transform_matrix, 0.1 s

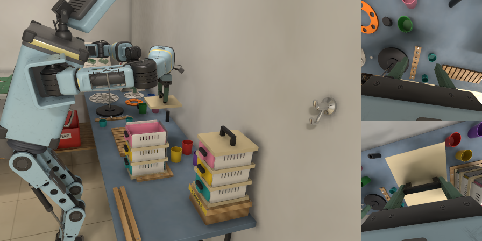R 524 -86 246, 0 1 -100, 1 -100 -1, 85. L 436 212 190, 0 0 -100, 1 -100 0, 70. Base. Camera 96 -1440 738, 34 85 -40, 94 -34 6
right matrix: 1.000 0.005 -0.002 0.524 0.005 -1.000 0.005 -0.086 -0.002 -0.005 -1.000 0.246; gripper: 0.085
left matrix: 1.000 0.006 -0.002 0.436 0.006 -1.000 -0.004 0.212 -0.002 0.004 -1.000 0.190; gripper: 0.070
base: 0.000 0.000 0.000

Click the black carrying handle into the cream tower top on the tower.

right matrix: 1.000 0.005 -0.009 0.498 0.005 -1.000 0.003 -0.132 -0.009 -0.003 -1.000 0.250; gripper: 0.075
left matrix: 1.000 0.006 -0.001 0.436 0.006 -1.000 -0.003 0.212 -0.001 0.003 -1.000 0.191
